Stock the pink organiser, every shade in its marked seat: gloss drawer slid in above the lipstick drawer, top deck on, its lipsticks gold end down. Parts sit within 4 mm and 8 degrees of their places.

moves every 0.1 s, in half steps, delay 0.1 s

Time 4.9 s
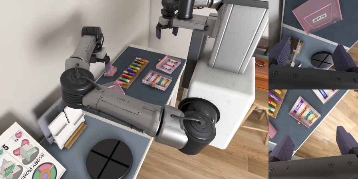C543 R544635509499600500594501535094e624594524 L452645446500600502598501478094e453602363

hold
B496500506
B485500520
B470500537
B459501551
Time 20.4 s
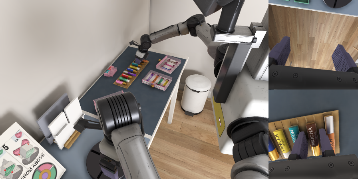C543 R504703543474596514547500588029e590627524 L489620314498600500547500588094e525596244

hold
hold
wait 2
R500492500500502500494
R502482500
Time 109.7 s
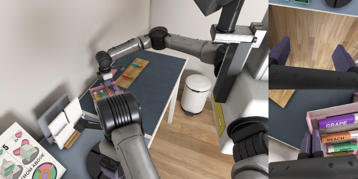C543 R456693468501600499544499410003e531631494 L489620314498600500547500588094e526596244

R509498482
R514500470e500492502
R520500459
R523498452
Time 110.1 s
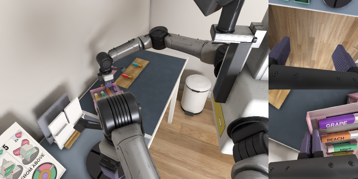C543 R458693464500600499544499410003e532630495 L489620314498600500547500588094e526596244

R523500454
R520500459
R517500463498500498500
R512500472
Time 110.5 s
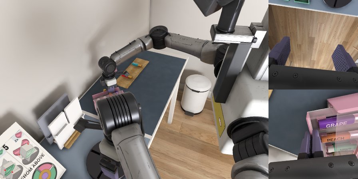C543 R463693455500600499544499410003e532630495 L489620314498600500547500588094e526596244

R509500480
hold
hold
hold
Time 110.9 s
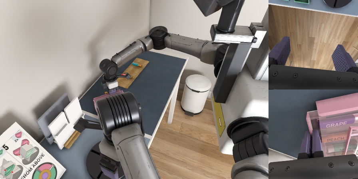C543 R465694450501600498544498410003e531630494 L489620314498600500547500588094e526596244

R500500500500500500510
R500500500500500500506
hold
hold
R500494500
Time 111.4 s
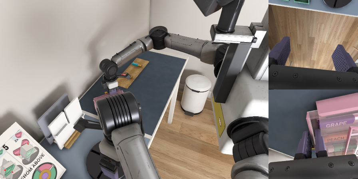C543 R465694450501600498544498410013e531630494 L489620314498600500547500588094e526596244

R500486500
R499480504498500498500
R496480511489500496500
R492490515483500493500
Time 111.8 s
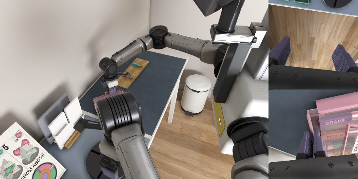C543 R464691450501600498544497410007e531629495 L489620314498600500547500588094e526596244

R491504520478500489500
R494516515480500491500
R498520502487500494500
R504518489
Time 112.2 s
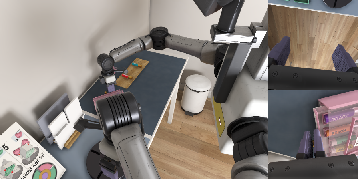C543 R463691454508598483543482412007e532632495 L489620314498600501547500588094e526596244

R507510481e495498497
R509504480
R510500484
R506500489
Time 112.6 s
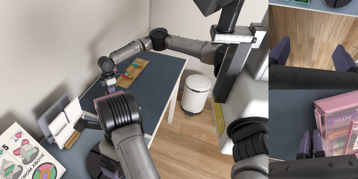C543 R464694451509598481543479412007e532633495 L489620314498600500547500588094e526596244

R503500491
R501500494
R502500498
hold
